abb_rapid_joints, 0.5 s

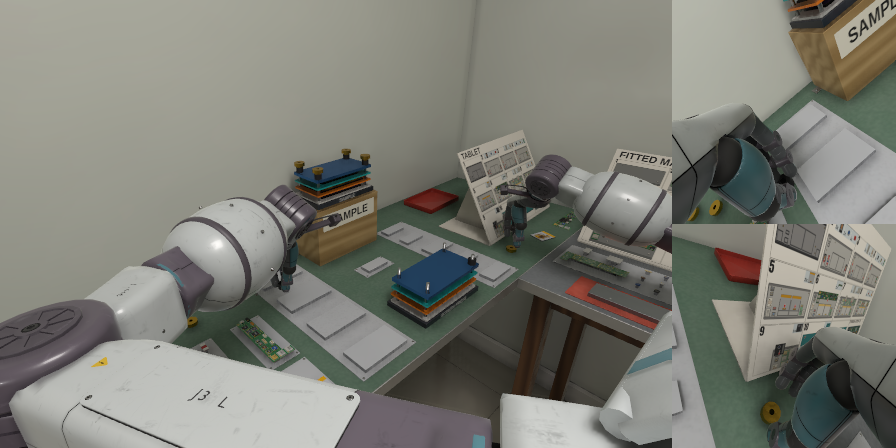R joints 22 60 10 104 32 -84 56, 612 -678 904, -2 1 -100, 64 -77 -2, 44, tips 21 26 153, 33 90 154, 9 90 154. L joints 105 29 -90 94 -131 65 -118, 828 -11 947, 1 0 -100, -98 19 -1, 7, tips 21 -43 153, 34 -70 154, 8 -72 154. Torso joints 467. Base. Camera 151 390 1466, 69 -58 -44, -65 -76 -3
T_ROB_R: MoveAbsJ [22.5,60.2,10.3,104.3,31.9,-84.0,55.6], vmax, fine, tool0;
T_ROB_R: g_MoveTo 43.9;
T_ROB_R: Set_thumb [20.8,26.0,153.0];
T_ROB_R: Set_index [33.5,90.1,154.4];
T_ROB_R: Set_middle [9.3,90.5,154.3];
T_ROB_L: MoveAbsJ [105.4,29.3,-90.1,93.5,-130.9,65.3,-117.9], vmax, fine, tool0;
T_ROB_L: g_MoveTo 7.3;
T_ROB_L: Set_thumb [21.2,-43.1,152.5];
T_ROB_L: Set_index [33.8,-69.9,154.3];
T_ROB_L: Set_middle [8.3,-71.8,153.6];
Set_torso [467.3];
Set_base [0.0,0.0,0.0];

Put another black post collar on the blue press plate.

T_ROB_R: MoveAbsJ [22.4,60.2,10.2,104.5,31.6,-84.0,55.7], vmax, fine, tool0;
T_ROB_R: g_MoveTo 44.4;
T_ROB_R: Set_thumb [21.0,25.7,152.6];
T_ROB_R: Set_index [33.2,90.9,154.3];
T_ROB_R: Set_middle [9.4,91.1,154.0];
T_ROB_L: MoveAbsJ [106.3,25.2,-90.1,104.8,-132.5,73.8,-109.6], vmax, fine, tool0;
T_ROB_L: g_MoveTo 0.0;
T_ROB_L: Set_thumb [23.1,-58.0,147.1];
T_ROB_L: Set_index [31.7,-61.9,151.2];
T_ROB_L: Set_middle [8.0,-64.9,150.7];
Set_base [0.0,-0.1,0.0];
